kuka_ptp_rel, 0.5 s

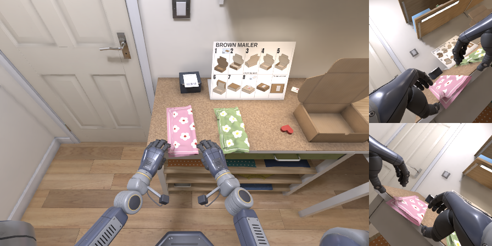R joints 7 -21 -13 96 109 -16 -116, 454 -71 848, 66 27 -70, 66 24 71, 47, tips 15 16 124, 21 78 126, 4 78 125, -13 78 122, -27 81 109. L joints -53 -24 24 96 50 11 -38, 455 78 850, 66 -26 -70, -66 24 -71, 47, tips 15 -16 124, 21 -78 125, 4 -78 126, -13 -79 121, -28 -81 109. Torso joints 624. Base. Head 0 51. Camera 108 0 1479, 63 0 -78, 0 -100 0

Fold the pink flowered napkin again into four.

R: PTP_REL {A1 22.58, A2 6.74, A3 -18.35, A4 -23.96, A5 26.38, A6 -20.52, A7 -33.02}
R: GRIP(44.3)
R: SET_thumb({thumb_x -0.1, thumb_y 2.2, thumb_z 0.0})
R: SET_index({index_x 0.0, index_y -2.1, index_z 0.0})
R: SET_middle({middle_x 0.0, middle_y -2.4, middle_z 0.0})
R: SET_ring({ring_x 0.0, ring_y -2.4, ring_z 0.0})
R: SET_little({little_x -0.2, little_y -1.4, little_z 0.1})
L: PTP_REL {A1 -22.54, A2 6.69, A3 13.50, A4 -23.80, A5 -21.82, A6 22.69, A7 23.97}
L: GRIP(44.5)
L: SET_thumb({thumb_x -0.1, thumb_y -2.1, thumb_z 0.0})
L: SET_index({index_x 0.0, index_y 2.3, index_z 0.0})
L: SET_middle({middle_x 0.0, middle_y 2.3, middle_z 0.0})
L: SET_ring({ring_x 0.0, ring_y 2.1, ring_z 0.0})
L: SET_little({little_x -0.1, little_y 2.2, little_z 0.0})
